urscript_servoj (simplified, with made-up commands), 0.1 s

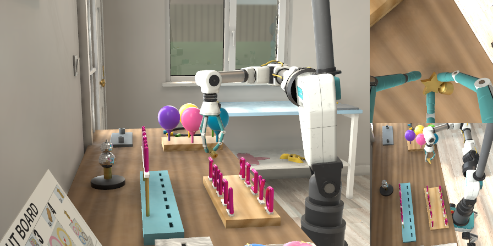R joints 125 86 -118 117 -89 88 83, 406 -376 46, 0 0 -100, -62 78 0, 31, tips 0 -27 199, 16 9 200, -19 9 201. Torso joints 249. Base. Camera 283 1389 493, 13 -97 -19, -99 -13 0
servoj([2.1819, 1.4948, -2.0635, 2.0467, -1.5516, 1.5440, 1.4447])
rq_move(209)
set_thumb([0.000, -0.027, 0.199])
set_index([0.016, 0.009, 0.200])
set_middle([-0.019, 0.009, 0.201])
set_torso([0.249])
set_base([0.000, 0.000, 0.0000])

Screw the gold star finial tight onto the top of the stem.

servoj([2.1869, 1.4934, -2.0540, 2.0509, -1.5431, 1.5571, 1.4496])
rq_move(213)
set_thumb([0.000, -0.026, 0.199])
set_index([0.014, 0.008, 0.200])
set_middle([-0.017, 0.009, 0.200])
set_base([0.000, 0.000, 0.0001])
